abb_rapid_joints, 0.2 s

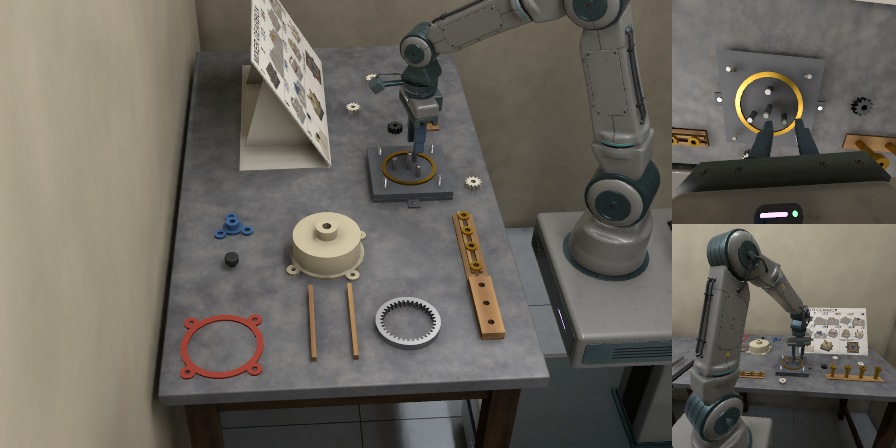R joints 33 12 1 115 0 53 -42, 415 -221 71, 0 0 -100, 18 -98 0, 31. Torso joints 410. Base. Camera 657 1277 1161, -4 -75 -66, -100 5 0
MoveAbsJ [33.0,11.9,1.2,114.9,0.0,53.1,-42.2], vmax, fine, tool0;
g_MoveTo 30.5;
Set_torso [409.5];
Set_base [0.0,0.0,0.0];

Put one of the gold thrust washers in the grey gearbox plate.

MoveAbsJ [31.9,8.4,1.4,115.2,0.0,56.3,-39.4], vmax, fine, tool0;
